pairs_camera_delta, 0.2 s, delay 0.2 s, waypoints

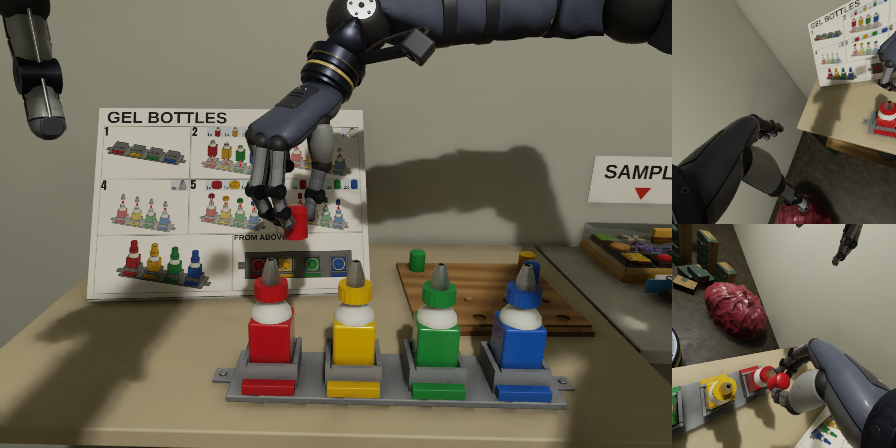R -43 -12 555, -1 95 31, -73 20 -65, 18, tips 15 29 124, 23 63 125, 6 62 125, -10 43 56, -22 42 51. L -180 -64 278, -2 95 31, 75 22 -62, 96, tips 15 12 123, 21 -106 124, 4 -106 125, -13 -107 122, -28 -104 102. Base. Camera 351, 2 -95 -31

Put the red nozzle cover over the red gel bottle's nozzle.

R: position x=-25 y=+15 z=-21 rotation rx=-0.2 ry=-0.3 rz=-0.1 grip=-15 thumb thumb_x=+1 thumb_y=+13 thumb_z=-3 index index_x=-1 index_y=-6 index_z=-2 middle middle_x=+0 middle_y=-7 middle_z=-3 ring ring_x=+0 ring_y=+0 ring_z=+0 little little_x=+0 little_y=+0 little_z=+0 | L: position x=+0 y=+1 z=-1 | base forward=+0 left=+0 turn_left=+0.0
